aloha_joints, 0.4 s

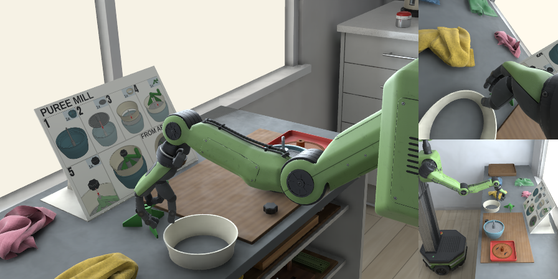R joints 45 -13 61 -84 -23, 644 -16 74, -19 -11 -97, 84 49 -23, 23, tips 15 28 124, 24 66 125, 6 66 125, -10 40 66. Torso joints 689. Base. Camera -189 808 764, 59 -70 -40, -78 -62 -5
[0.778, -0.224, 1.067, -1.469, -0.401, 0.24, 0.015, 0.028, 0.124, 0.024, 0.066, 0.125, 0.006, 0.066, 0.125, -0.010, 0.040, 0.066, 0.689, 0.000, 0.000, 0.000]

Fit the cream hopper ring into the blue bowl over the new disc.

[0.779, -0.228, 1.053, -1.458, -0.403, 0.24, 0.015, 0.027, 0.124, 0.024, 0.066, 0.125, 0.006, 0.066, 0.125, -0.010, 0.041, 0.066, 0.689, 0.000, 0.000, 0.000]
